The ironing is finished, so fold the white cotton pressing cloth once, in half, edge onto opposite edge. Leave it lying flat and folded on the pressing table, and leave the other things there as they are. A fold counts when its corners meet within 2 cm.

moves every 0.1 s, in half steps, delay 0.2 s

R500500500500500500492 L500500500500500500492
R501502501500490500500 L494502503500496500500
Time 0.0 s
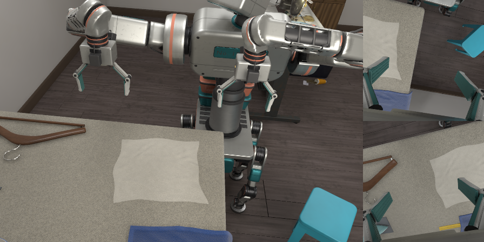C539 R444647470500600500600500490144e411615539 L561646453500600500600501490144e644595460

R506504503500474500479 L485504510500490500479
R510510504500450500500 L474510519500480500500
R513514507500432500486 L463516528500472500487
R516522507500418500500 L456522532500468500500
R517526508500410500485 L450528535500466500485
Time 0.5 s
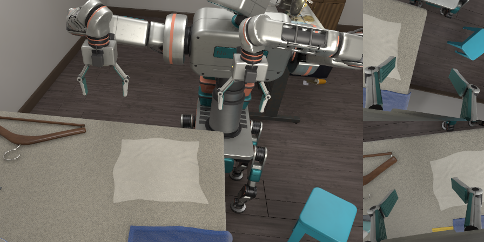C539 R445648470500600500599500516109e411615540 L557648456500600500600500501110e641595459

R517534508500408500500 L450534535500464500500
R517538508500408500486e494516506 L450538535500464500485
R517544508500408500500 L450542535500462500500
R517548508500408500486 L450548535499464501486
R517552508500408500500 L450554535499464501500
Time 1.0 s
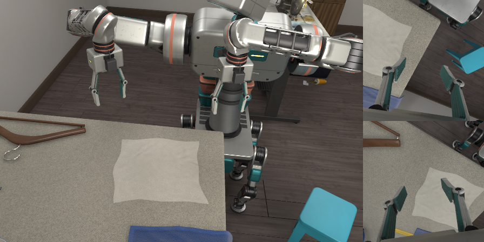C539 R448654472500600500575500566082e410617541 L548654462500600500597500523082e631599458

R517556508501408499486 L453558535500464500486
R516560507500408500500 L456562532500464500500
R514564508500408500486 L457566531500464500486e455554493
R513570507499408499500 L458570529499464501500
R513572507499406499497 L463574528500462503497
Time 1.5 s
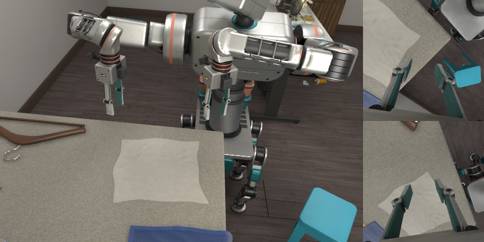C539 R451665473500600500523500597043e409620543 L539665469500600500589500546043e622607457

R513576507499406499500 L464578526499462501500
R513580507500406500500 L467580524500464500500
R511584505500408500500e497524506 L471584522500464500500
R509586503500408500500e497526506 L475586518500464500500
R506580503500416500500e497526503 L481580515500466503500
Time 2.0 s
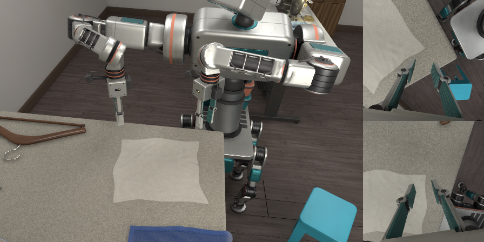C539 R454682474500600500455500589040e408624545 L531682474501600500573500568040e614619457

R506568503500430500500 L485568510499472501500
R504548504500452500500 L490548507499482501500
R503528503500472500500 L496528504500490500500
R500512500
hold
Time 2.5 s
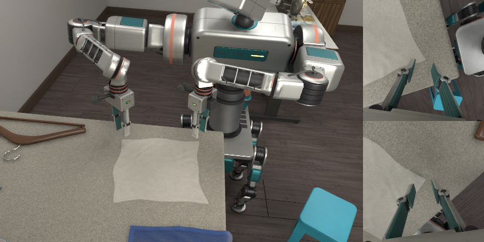C539 R455693475500600500425500566040e408627545 L529693476500600500562500579040e611628456

hold
hold
R500520494500500500489 L496520499500500500489
R501536490 L494536497
R501544490 L494546497
R500540492 L497540497
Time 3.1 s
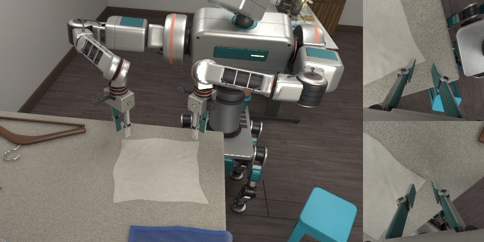C539 R455694474500600500424500565040e408627544 L529694476500600500562500579040e610629456

R500530497 L499532499
R500524500 L500524500
R500518500
L500510500
hold
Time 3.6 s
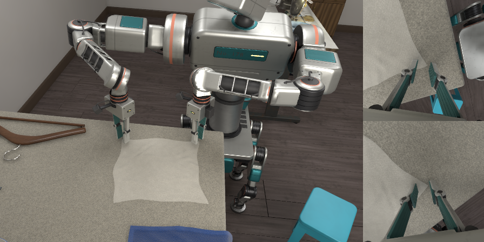C539 R455702473500600500424500565029e408628543 L528701475500600500562500579029e610633456

hold
hold
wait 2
R500504500 L500504500
R500506500 L500506500
R500508500 L500508500e500512500
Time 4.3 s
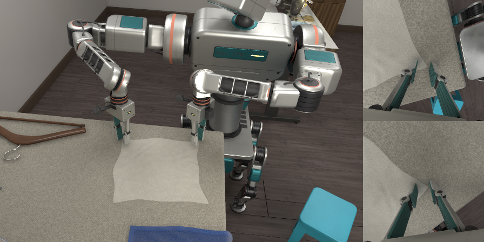C539 R455702473500600500424500565029e408628543 L528702475500600500562500579029e610634456

hold
hold
hold
hold
R500506500
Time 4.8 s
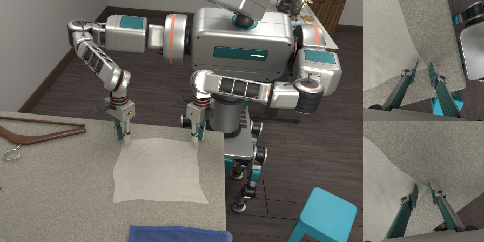C539 R455703473500600500424500565029e408628543 L528703475500600500562500579029e610635456

R500510500
hold
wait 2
R503508497500502500493 L496506496500500500492
R507508496500500500490 L493506490500500500485
R510508493501500501490 L491508489
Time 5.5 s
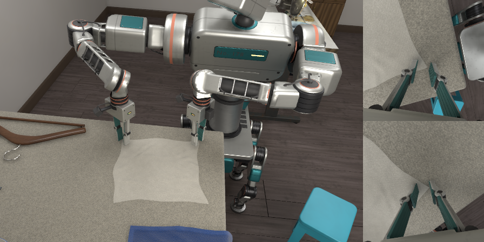C539 R455703473500600499424501565028e408628543 L528703475500600500562500579029e610635456

R510508493501500501490 L491508489501500499485
R507508493501500501491 L493506490
R507508493501500501491 L494506492501500499495
R506508494 L493506490
R506508494500500500495 L494506492
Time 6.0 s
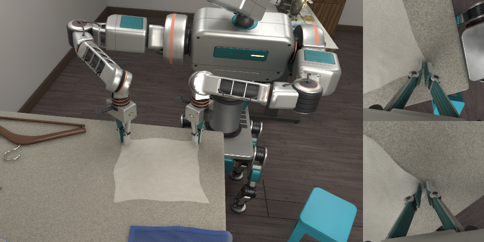C539 R457703472500600499424501565007e409627540 L527703474500600500561500579003e609635457

R504506496 L496504493
R503500497501502499500 L498500496
R500494497501508499500 L498494496501494501500
R500484494500516500500 L500484494501486501500
R498462487500528500500 L502460486504472504500
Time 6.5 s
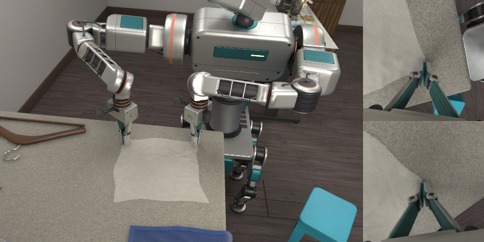C539 R458703471500600500424500566001e409627539 L526703473500600500561500579002e609635457

R499438477500540500500 L504436476504462504500
R499418460500548500500e509472473 L506416459506454506500
R500408445501552501500e514464456 L507406443506452506500
R501406429501552501500 L507402426507450507500
R502410416501552501500 L509404415507450507500
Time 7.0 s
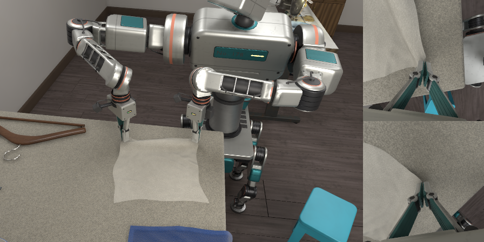C539 R458692466500600499443501582001e410623536 L527691467497600503541499591002e612630456

R502418402500552500500 L510416399507450507500e524468495
R501430394500552500500 L511428389506450506500e518472498
R501448385500552500500 L510446382506452506500e510482498
R503466381499552501500 L509462377506452506500
R505490378499552501500 L511486375506450506500
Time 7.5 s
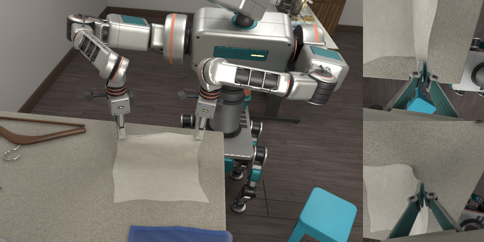C539 R458677450500600501472500596001e417613521 L528676450491599505512496599002e617623455

R504510377497552500500 L509508374506450506500
R504532380497552500500e556512409 L508532378506450506500
R504550388497552500500e553526415 L507550385504452507500
R503558404499546501500e549534425 L506560401503456506500
R504558424499540501500 L505560422502464504500
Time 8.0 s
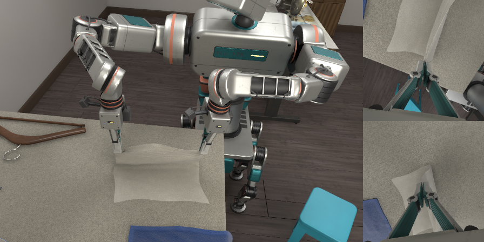C539 R459676426501600501506499600001e428612502 L530675427485599507479490597002e615625455

R502542452497526503500 L503544450500476503500
hold
L501512490
hold
hold
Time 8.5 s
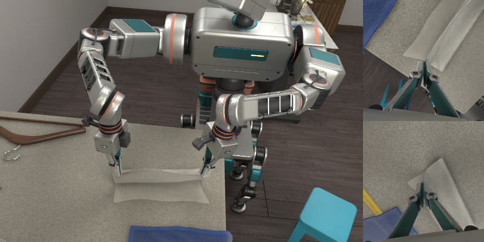C539 R460685414500600500527500596001e433616494 L530683414482598505461488591002e613630455

hold
hold
hold
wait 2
R499500499
hold
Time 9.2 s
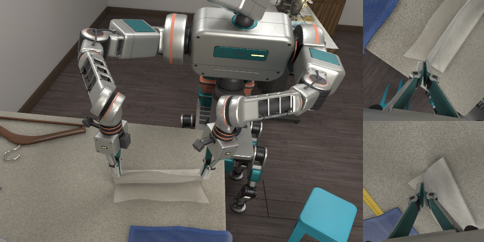C539 R460685414500600500527500596001e433616494 L530684414481598505461488591002e613630455

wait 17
R499502499500502500500 L501502499501498499500
R500514489500508500500 L501514490500494500500
R502530477500518500500 L502530477501488501500
R503550465500528500500e525516471 L505550466503480503500
R505564457500538500500 L506566459504474504500
R503570459500542500500 L506570462504468504500
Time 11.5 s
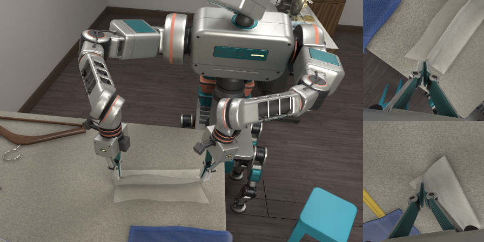C539 R460689412500600500534500594001e435618492 L531687411481598505457487589002e612632456

R503568465499544501500 L506568467502468504500
R502554474499538501500 L504556479502472504500
R502540486499532501500 L502540486502478504500
R501524493499522501500e506504497 L501524493500484503500
R500512497500514500524e506496497 L500512497500490503520
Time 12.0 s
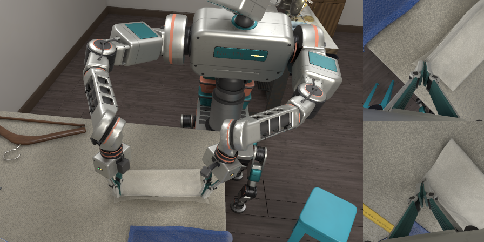C539 R461701405500600500559500581001e440623486 L532700405477597503440483578002e613640456

R500504500500508500500e503490500 L501506499500494500500
R500504500
hold
hold
hold
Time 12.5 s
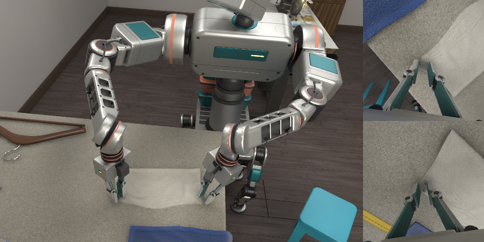C539 R461702405500600500563500578026e441623486 L532701405477597502437483576022e614642455

hold
R496500496 L501498499
R491500489 L506496494
R484498479 L515496484
R477500469 L523498473
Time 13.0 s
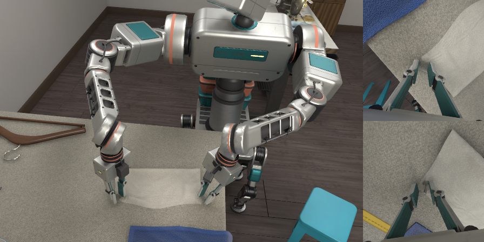C539 R460702404500600500563500578026e441622485 L532701405477597502437483576022e614642455

R469500463 L532500461
R466498457500500500504e535526472 L534498458500500500504
R472486465e526522481 L529486467
R482474478e514518491 L519476480
R491478492e504506498 L508476491
